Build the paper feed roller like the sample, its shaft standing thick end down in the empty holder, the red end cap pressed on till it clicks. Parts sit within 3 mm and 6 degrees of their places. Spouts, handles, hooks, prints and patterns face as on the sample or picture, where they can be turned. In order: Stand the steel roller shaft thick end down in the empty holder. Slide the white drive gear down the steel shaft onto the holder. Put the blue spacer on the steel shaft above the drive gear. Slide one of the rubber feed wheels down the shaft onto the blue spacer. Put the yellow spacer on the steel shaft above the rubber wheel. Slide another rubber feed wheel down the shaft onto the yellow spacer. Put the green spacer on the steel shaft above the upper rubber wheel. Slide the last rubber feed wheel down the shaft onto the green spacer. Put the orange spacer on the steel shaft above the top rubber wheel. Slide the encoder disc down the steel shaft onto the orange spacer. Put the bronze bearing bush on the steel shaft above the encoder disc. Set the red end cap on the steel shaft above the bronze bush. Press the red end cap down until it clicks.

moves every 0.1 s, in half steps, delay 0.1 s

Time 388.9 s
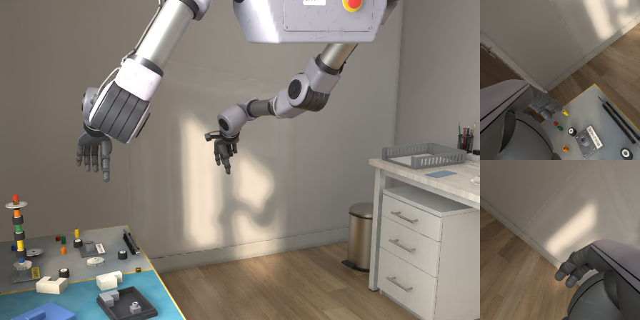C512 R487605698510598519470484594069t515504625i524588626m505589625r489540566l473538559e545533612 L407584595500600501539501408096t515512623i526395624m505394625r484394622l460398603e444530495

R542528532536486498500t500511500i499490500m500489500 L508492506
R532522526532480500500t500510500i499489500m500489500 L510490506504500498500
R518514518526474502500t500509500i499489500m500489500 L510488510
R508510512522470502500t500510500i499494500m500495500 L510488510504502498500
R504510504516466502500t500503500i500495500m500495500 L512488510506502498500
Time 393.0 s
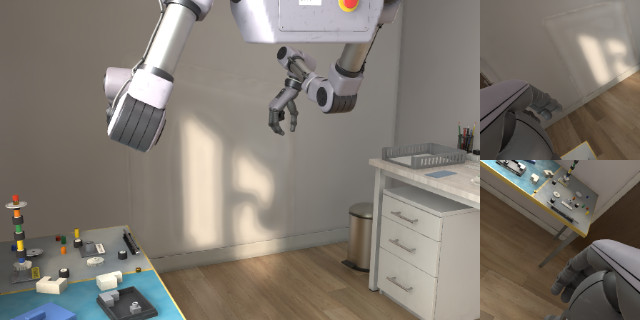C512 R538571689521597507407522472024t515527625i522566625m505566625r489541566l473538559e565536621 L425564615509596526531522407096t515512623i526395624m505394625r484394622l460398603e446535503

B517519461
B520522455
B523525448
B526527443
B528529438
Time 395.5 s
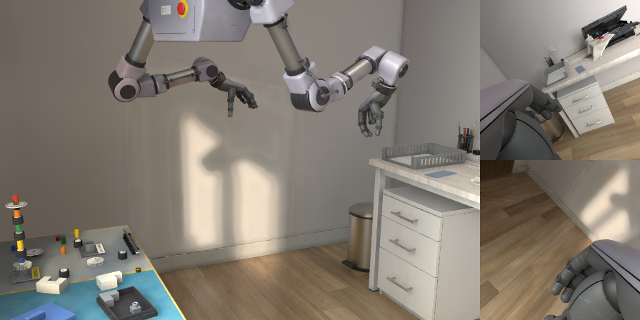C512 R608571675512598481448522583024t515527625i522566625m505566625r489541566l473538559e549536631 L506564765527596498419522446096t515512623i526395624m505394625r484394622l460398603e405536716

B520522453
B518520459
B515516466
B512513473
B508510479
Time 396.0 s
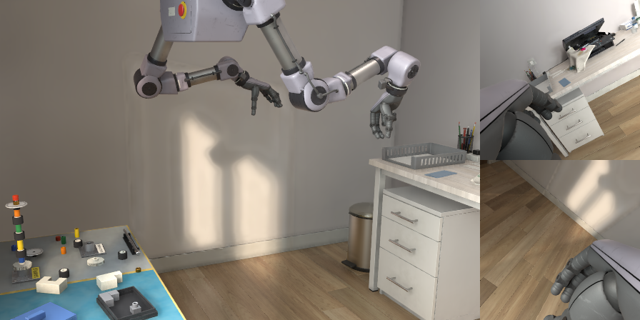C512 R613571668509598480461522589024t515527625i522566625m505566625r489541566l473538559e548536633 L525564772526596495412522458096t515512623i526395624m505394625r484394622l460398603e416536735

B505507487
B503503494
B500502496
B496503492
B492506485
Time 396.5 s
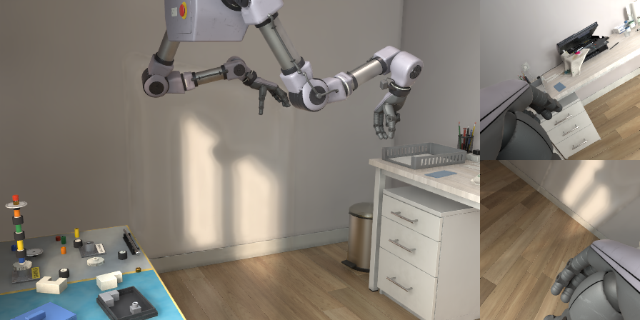C512 R614571665508597479465522591024t515527625i522566625m505566625r489541566l473538559e548536633 L532564773526596493410522462096t515512623i526395624m505394625r484394622l460398603e421535741

B489510478
B487513471
B484516464
B481519457
B478522452
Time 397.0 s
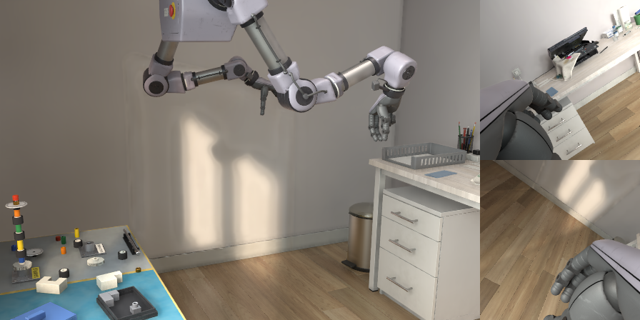C512 R605571654506597479475522594024t515527625i522566625m505566625r489541566l473538559e533536628 L534564769525596491407522472096t515512623i526395624m505394625r484394622l460398603e420536751

B475524446
B474526441
B471529435
B469532430
B468533428
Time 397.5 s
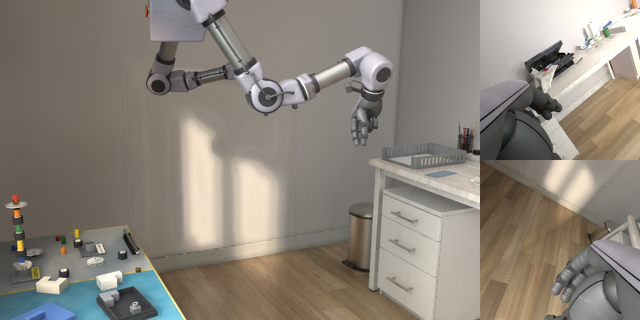C512 R585571635502598478493522597024t515527625i522566625m505566625r489541566l473538559e512536624 L538564762523596486403522490096t515512623i526395624m505394625r484394622l460398603e422536764

B467535424
B465536420
B464537418
B463538416
B462540413
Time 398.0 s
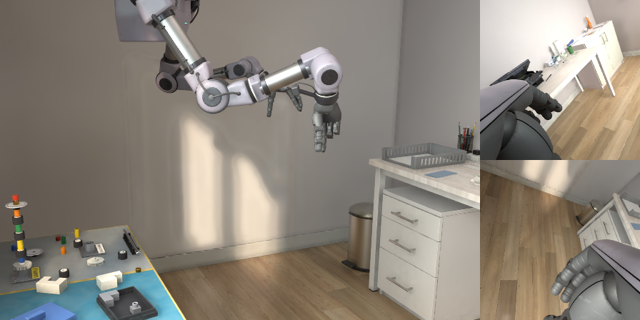C512 R550571616496598478520522595024t515527625i522566625m505566625r489541566l473538559e477536625 L540564751518596480404522517096t515512623i526395624m505394625r484394622l460398603e430536785

B463540414
B463540413
B462539414
B462539414
B463539414
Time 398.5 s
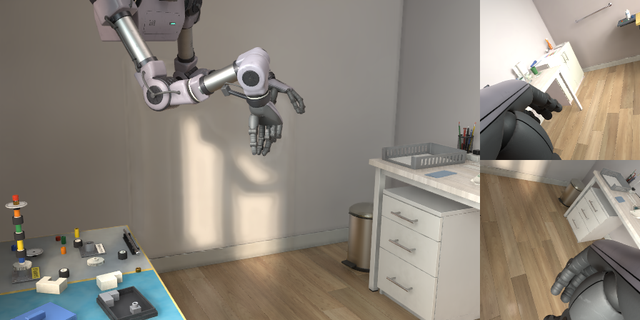C512 R502571606489598481552522583024t515527625i522566625m505566625r489541566l473538559e433536642 L539564737510596475416522550096t515512623i526395624m505394625r484394622l460398603e449536808

B465537419
B465536421
B466535424
B468533427
B470532430
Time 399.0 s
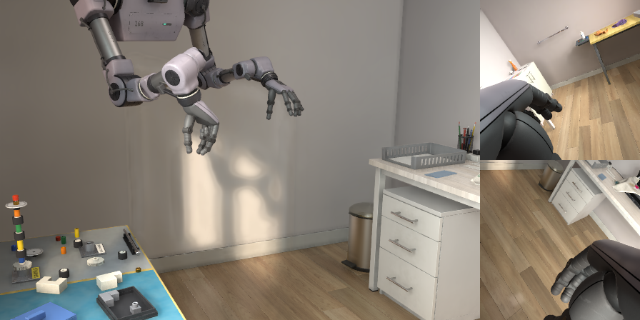C512 R464571611484598485572522566024t515527625i522566625m505566625r489541566l473538559e410536661 L534564727503596473432522570096t515512623i526395624m505394625r484394622l460398603e464536818

B471529435
B473527441
B475524445
B478522451
B481518458
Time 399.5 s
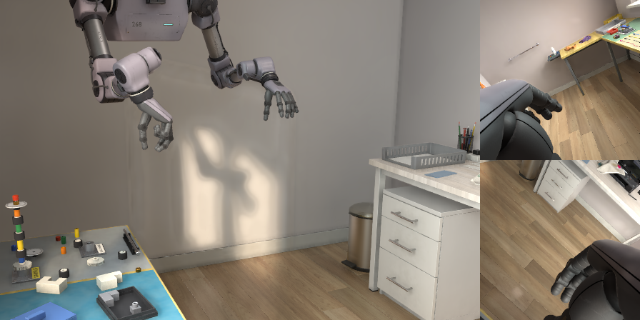C512 R434571623481598489585522547024t515527625i522566625m505566625r489541566l473538559e392536684 L529564719497596473450522584096t515512623i526395624m505394625r484394622l460398603e482536825

B484515465
B487512472
B490510478
B493507485
B497503492
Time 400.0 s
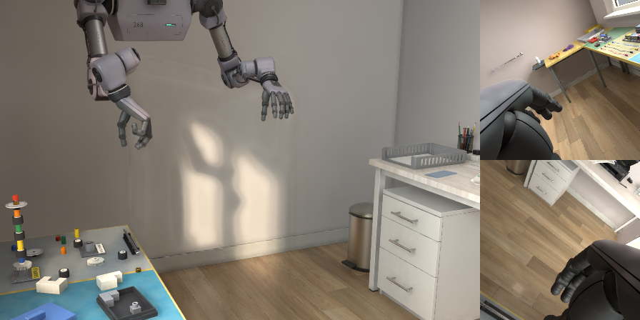C512 R419571632480598492590522536024t515527625i522566625m505566625r489541566l473538559e386536698 L525564716494596474461522589096t515512623i526395624m505394625r484394622l460398603e492536826

hold
hold
hold
hold
hold
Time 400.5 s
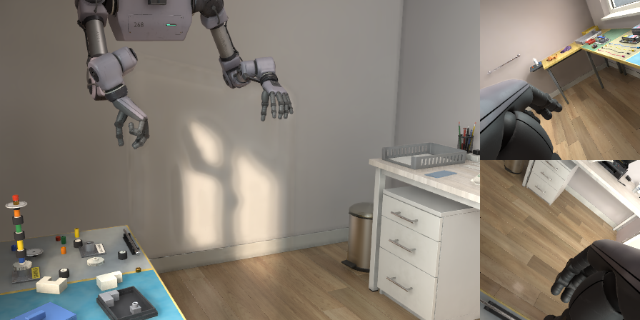C512 R417571632479597492591522535024t515527625i522566625m505566625r489541566l473538559e385536699 L525564715493596474462522590096t515512623i526395624m505394625r484394622l460398603e493535826

R500502500 L500502500
R500508500e500508500 L500508500e500508500
R500518500e500520500 L500518500e500520500
R500528500e500530500 L500528500e502530500
R500536500e500538500 L500536500e500538500
R500546500e500542500 L500546500e498544500
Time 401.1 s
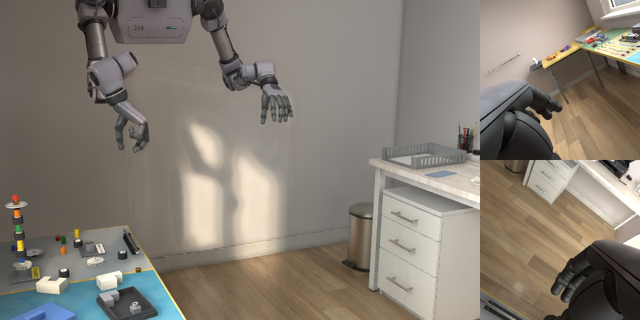C512 R417576632479597492591522535024t515527625i522566625m505566625r489541566l473538559e385541699 L525569715493596474462522590096t515512623i526395624m505394625r484394622l460398603e493541826

R500554500e500546502 L500554500e494546498
R500550500e500544502 L500550500e494546498
R500546500e500542502 L500546500e496544500
R500546500e500544502 L500544500e498544500
R500540500e500542500 L500540500e502542500
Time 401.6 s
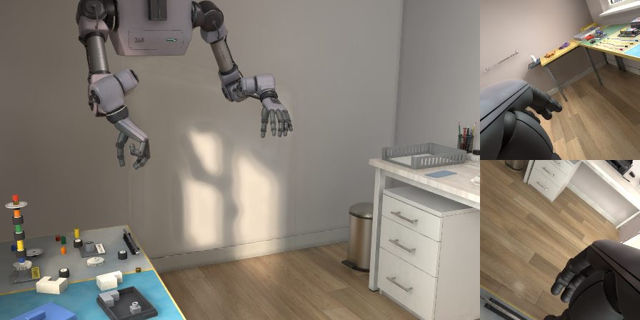C512 R417589632479597492591522535024t515527625i522566625m505566625r489541566l473538559e385553699 L525582715493596474462522590096t515512623i526395624m505394625r484394622l460398603e491553826

R500540500e500542500 L500540500e502542500
R500540500e500542500 L500542500e500542500
R500542500e500542500 L500542500e500542500
R500544500e500544500 L500544500e500542500
R500540500e500542500 L500540500e502542500
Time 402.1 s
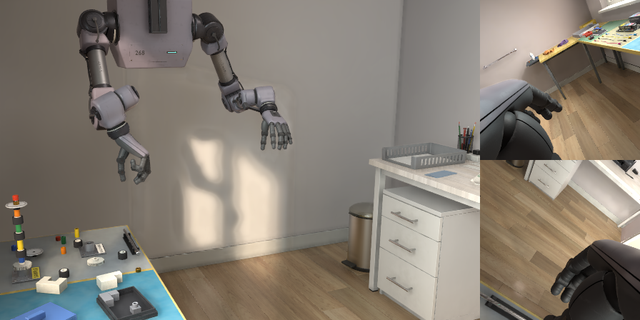C512 R417599632479597492591522535024t515527625i522566625m505566625r489541566l473538559e385562699 L525592715493596474462522590096t515512623i526395624m505394625r484394622l460398603e492562826

R500544500e500544500 L500544500e500544500
R500544500e500544500 L500544500e500544500
R500542500e500544500 L500542500e502542500
R500540500e500542500 L500540500e502542500
R500540500e500542500 L500542500e500542500
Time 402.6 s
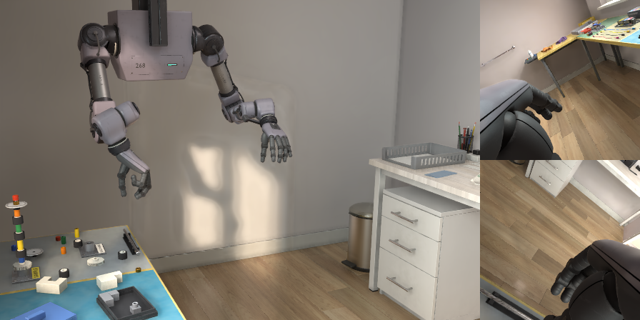C512 R417610632479597492591522535024t515527625i522566625m505566625r489541566l473538559e385574699 L525603715493596474462522590096t515512623i526395624m505394625r484394622l460398603e492574826

R500546500e500544500 L500546500e498544500
R500542500e500542500 L500542500e500542500
R500542500e500542500 L500542500e500542500
R500540500e500542500 L500540500e502542500
R500542500e500542500 L500540500e500542500
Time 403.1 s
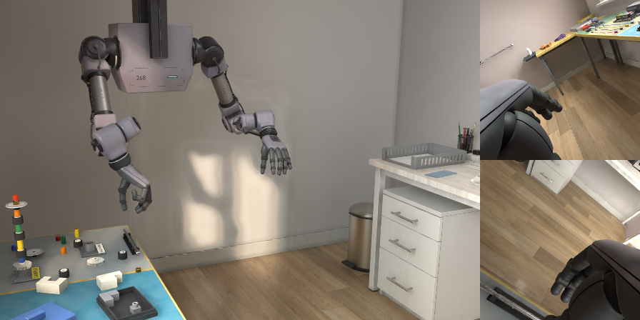C512 R417622632479597492591522535024t515527625i522566625m505566625r489541566l473538559e385585699 L525615715493596474462522590096t515512623i526395624m505394625r484394622l460398603e492585826

R500544500e500542500 L500542500e500542500
R500538500e500542500 L500540500e502540500
R500530500e500540498 L500532500e508538502
R500520500e500530498 L500520500e508528502
R500510500e500516498 Le504514502
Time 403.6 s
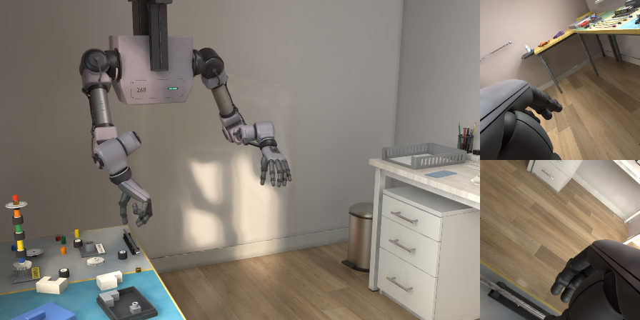C512 R417632632479597492591522535024t515527625i522566625m505566625r489541566l473538559e385596699 L525625715493596474462522590096t515512623i526395624m505394625r484394622l460398603e492596826

L500502500
hold
hold
hold
R502514496500498500500t500501500m500499500
R504528492500496500500t500502499
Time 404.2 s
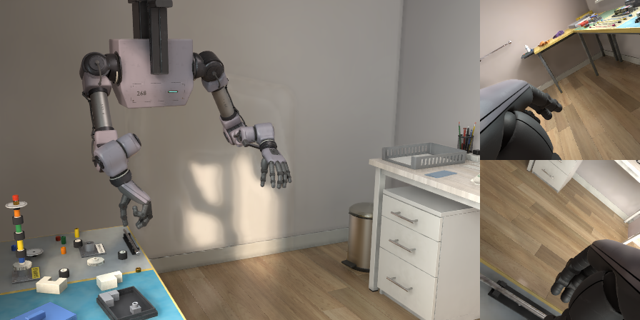C512 R417633632479597492591522535024t515527625i522566625m505566625r489541566l473538559e385598699 L525626715493596474462522590096t515512623i526395624m505394625r484394622l460398603e493597826

R504540492500496500500t500506499i500498500m500497499r500500499l500500499
R500546492500496500500t500501500i500500501m500499500r500499500l500499500
R496542494i500501500m500499500l500500501
R494532496t500504499i500498499m500497499r500500499l500500499
R496524498t500502500i500496500m500497500r500501500l500501500
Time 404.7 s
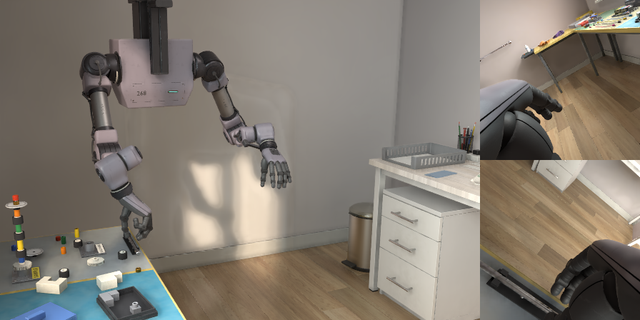C512 R417642630479597492590522538020t515530624i522566626m505565625r489540566l473537559e385597698 L525626715493596474462522590096t515512623i526395624m505394625r484394622l460398603e493597826

R496520498t500503500m500496500r500500501
Rt500502501i500497501m500496501r500500501l500500501
R498504500i499494500m500495501
Rt500503500i499494499m500495500
Rt500505500i500498499m500494499
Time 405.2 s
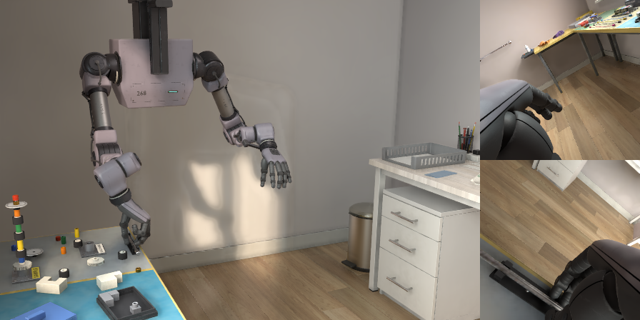C512 R417646630480598491590522538010t515534624i522561626m505558626r489540566l473538560e384597698 L525626715493596474462522590096t515512623i526395624m505394625r484394622l460398603e493597826

Rm500494499
Rt500502499i500496499m500498499
Rt501508497i499492498m500496497r500500498l500500498
Rt501514494i499489496m500493495r500500497
Rt502516494i499488496m500492495r500500497l500500497
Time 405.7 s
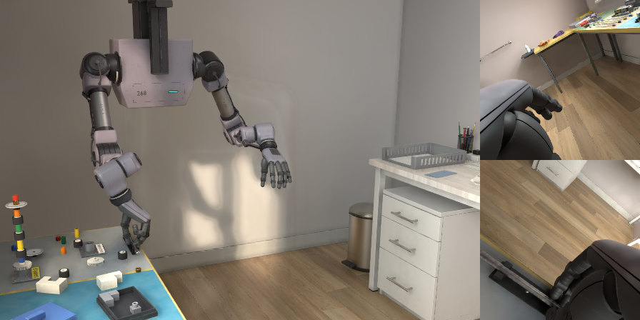C512 R417646630480598491590522538006t515537624i522560626m505555625r489540565l473538559e384597698 L525626715493596474462522590096t515512623i526395624m505394625r484394622l460398603e493597826

Rt502515494m500492496r500500497
Rt502514495r500500497l500500498
Rr500500497l500500498
Rr500500497l500500498
hold
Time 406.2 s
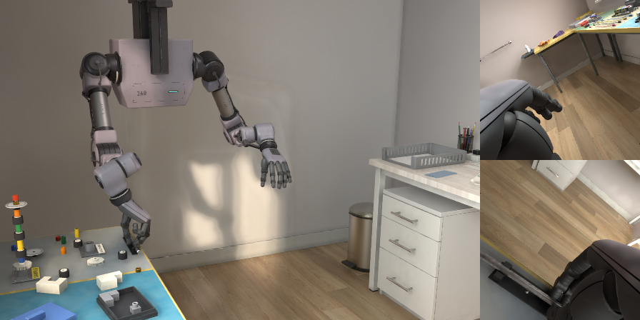C512 R417646630480598491590522538004t515538623i522560626m505555625r489540561l473538556e384597698 L525626715493596474462522590096t515512623i526395624m505394625r484394622l460398603e493597826

Rr500501497l500501498
hold
hold
R498486500r500501499l500501498
R496470498
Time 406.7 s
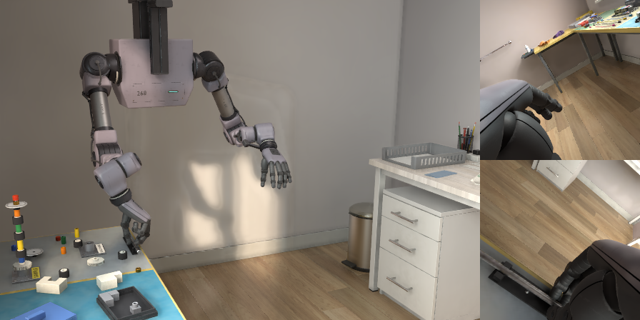C512 R417646630480598491590522538004t515538623i522560626m505555625r488541557l473539553e384597698 L525626715493596474462522590096t515512623i526395624m505394625r484394622l460398603e493597826

R496458496504510500500i500494498m500491496r500501499
R496454496508520500500t501508497i500496499m500497499r500501499l500501499
R490456494512528500500t499493503i500505502m500504503r500498510l501498508
R482464492514532498500i500504501m500504502
R476468490518534498500t500501500i500499500m500500501r500499507l500499506
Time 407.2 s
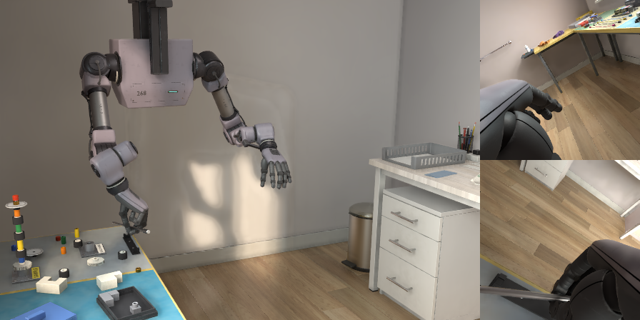C512 R415636630479598501595520525000t515542623i521556625m505552624r489541561l473538555e381596695 L525626715493596474462522590096t515512623i526395624m505394625r484394622l460398603e493597826

R474472492518534498500t501511496i499493498m500494497r500501498l500501499
R476474490518534496500t502516494i499491497m500492496r500500497l500500497
R476476490520532496500t502513495i499491497r500500497l500500498
R476478490522532496500t501511496r500500497l500500498
R476480490522532494500l500500498
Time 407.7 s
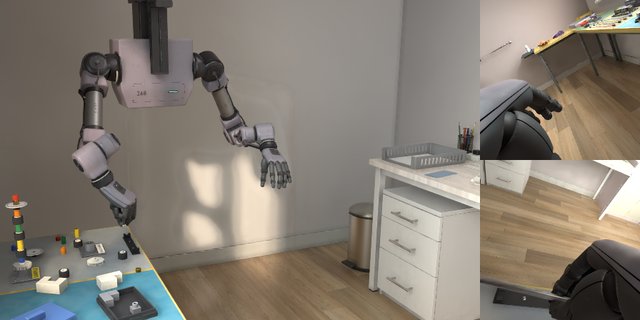C512 R409629628485596523599516499000t515545622i521553624m505550623r489541562l473538556e371594690 L525626715493596474462522590096t515512623i526395624m505394625r484394622l460398603e493597826

R478482490522530492500m500495498r500501497l500500498
R480482490522528492500r500501497l500501498
R482484490522530492500m500494498l500501498
R482486490524530490500t502511495r500501498l500501498
R480488492524528488500m500494497l500501498
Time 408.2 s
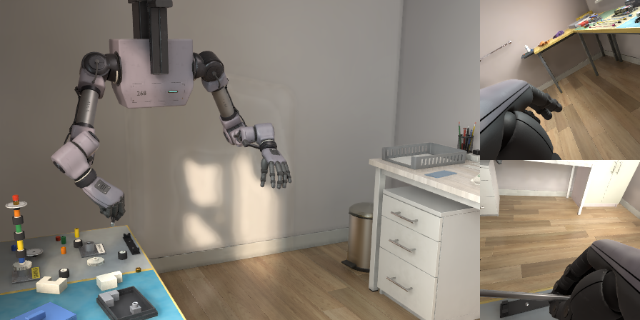C512 R404624626501590544596512474000t515545623i521553624m505549624r488542557l473539553e360591686 L525626715493596474462522590096t515512623i526395624m505394625r484394622l460398603e493597826

R480486492522526488500i499493498r500501499
R480490492522528486500l500501499
R482492492522528486500
R482492494522526484500
R482492494522526484500
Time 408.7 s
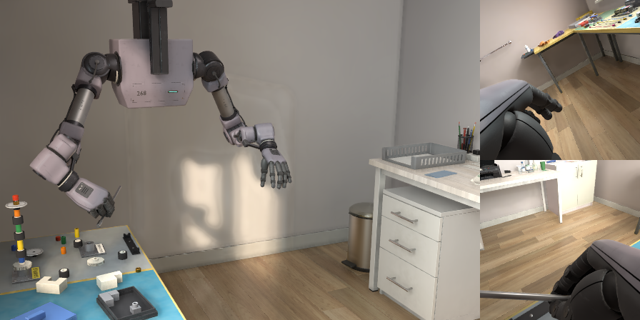C512 R400620625524577559588509453000t515545622i521553625m505549624r488543556l472540551e349588685 L525626715493596474462522590096t515512623i526395624m505394625r484394622l460398603e493597826

R482494494522526482500
R482496494522524482500
R480498494520524480500
R480496494520526478500
R480498496520526478500
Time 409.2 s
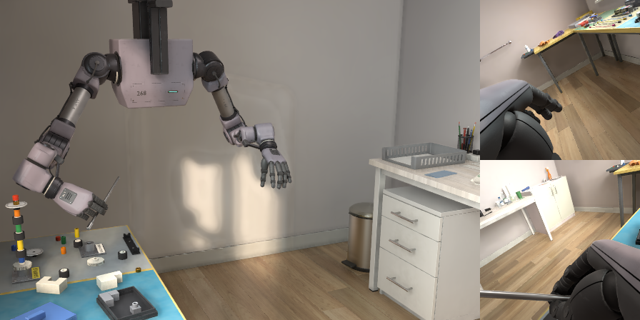C512 R396618623547561564578506438000t515545622i521553625m505549624r488543556l472540551e340587687 L525626715493596474462522590096t515512623i526395624m505394625r484394622l460398603e493597826

R480498496518524478500
R480500498518524478500
R478502498518524476500
R478502498516524474500
R480502496514522474500
